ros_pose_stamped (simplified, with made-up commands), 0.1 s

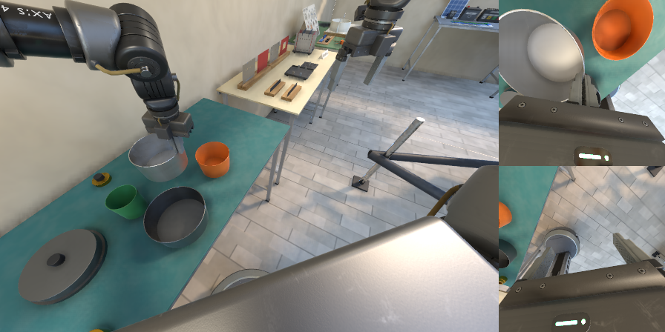R 493 -430 348, 0 0 -100, 0 -100 0, 110. L 536 80 196, 3 7 -100, -40 -92 -7, 4. Base. Camera 124 -22 558, 61 -18 -77, -29 -96 0
right_pose: {position: {x: 0.4932, y: -0.4298, z: 0.3476}, orientation: {x: -1.000, y: 0.000, z: 0.000, w: 0.000}}
right_gripper: {position: 0.1100}
left_pose: {position: {x: 0.5357, y: 0.0796, z: 0.1961}, orientation: {x: -0.979, y: 0.203, z: -0.009, w: 0.036}}
left_gripper: {position: 0.0036}
base: {forward: 0.0000, left: 0.0000, turn_left: 0.000}

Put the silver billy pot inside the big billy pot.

right_pose: {position: {x: 0.4928, y: -0.4301, z: 0.3477}, orientation: {x: -1.000, y: 0.000, z: 0.000, w: 0.000}}
left_pose: {position: {x: 0.4794, y: 0.0683, z: 0.2030}, orientation: {x: -0.996, y: 0.082, z: -0.004, w: 0.037}}
left_gripper: {position: 0.0003}
base: {forward: -0.0001, left: 0.0000, turn_left: 0.000}
